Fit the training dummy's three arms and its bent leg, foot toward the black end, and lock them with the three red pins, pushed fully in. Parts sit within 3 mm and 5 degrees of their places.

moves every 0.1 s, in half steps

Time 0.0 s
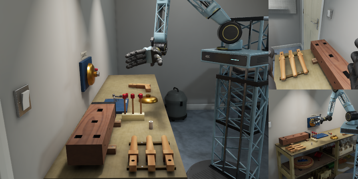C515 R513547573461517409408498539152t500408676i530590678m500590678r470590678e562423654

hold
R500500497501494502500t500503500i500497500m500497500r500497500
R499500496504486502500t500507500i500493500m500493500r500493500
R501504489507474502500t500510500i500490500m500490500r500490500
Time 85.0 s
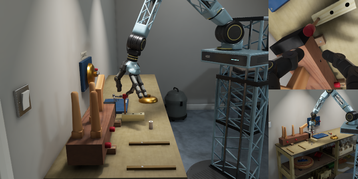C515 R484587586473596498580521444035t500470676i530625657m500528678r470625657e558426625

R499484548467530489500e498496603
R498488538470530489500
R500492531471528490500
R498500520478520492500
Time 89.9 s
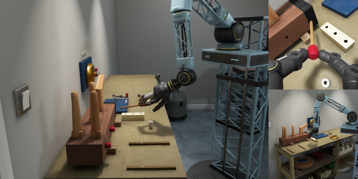C515 R512602566425557534559534573016t500479675i530600674m500519677r470595676e562450569

R520546478535458517500
R516548479534456516500
R512550480534458516500
R509548482534460516500e522592432
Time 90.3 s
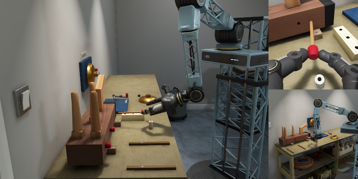C515 R515613560410539518525515596016t500479675i530600674m500519677r470595676e567468551

R504540486532466513500e519580448
R498528491523474509500e514558464
R491514495514484507500
R489506499508492504500
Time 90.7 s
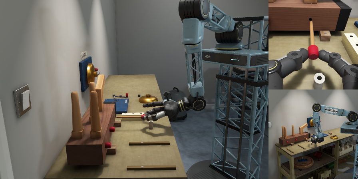C515 R514617557405531508508500600016t500479675i530600674m500519677r470595676e570481543

R493502501503496500500
hold
hold
hold
R492498499500502500500
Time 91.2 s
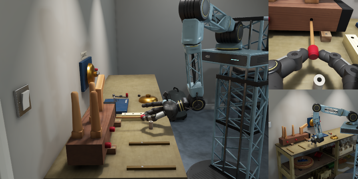C515 R513618558405531507507500600016t500479675i530600674m500519677r470595676e570482543

R483496499500504500500
R479496500
R479498500
R479500500
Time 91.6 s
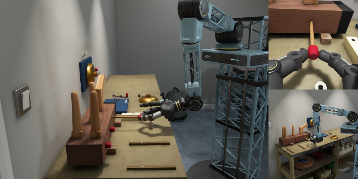C515 R509617557405531508509500600016t500479675i530600674m500519677r470595676e569481544

R482500500
hold
R491498502
hold
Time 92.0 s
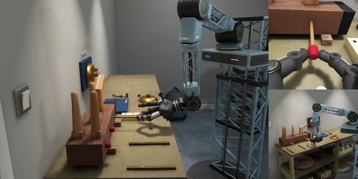C515 R508617557405531508509500600016t500479675i530600674m500519677r470595676e569481544

Rm500462480
R492500499
R480500501
R464500501e483498514
R447500502e478496521
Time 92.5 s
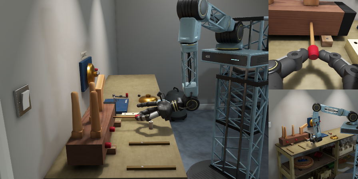C515 R505617557405531508509500600016t500479675i530600674m500519677r470595676e567481545

R433500501e477498522
R426498502e477498522
R423498502e477498522
R423500505e475500523
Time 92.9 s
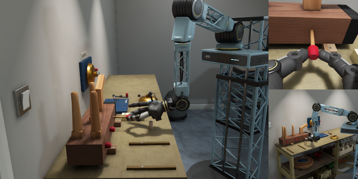C515 R492617558405531509509500600016t500479675i530600674m500519677r470595676e563481549

R424498503e477502522
R432498503e480502520
R440500503m500461479e481504518
R454500502
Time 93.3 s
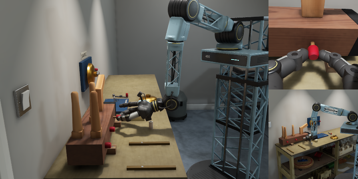C515 R479617558405531509509500600016t500479675i530600674m500519677r470595676e559481553

R464500501
hold
hold
Rt500526488
hold
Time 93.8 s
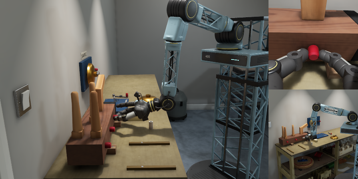C515 R476617558405531508509500600016t500480675i530600674m500519677r470595676e558481554

Rt500520492m500469486
R494500502t500507498m500489497
R500500500t500499500m500499500
R501500502m500500499
R504502502t500499500m500500499
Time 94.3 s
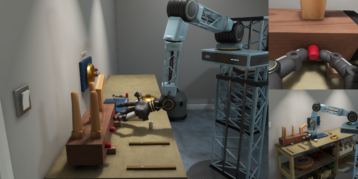C515 R476617558405531508509500600020t500477675i530600674m500521677r470595676e558481554

R516502500
R530500501t500498499m500502500
R548494499t500493500i500508495m500507501r500510495
R561488498t500489500i500514491m500511501r500517491e518484487
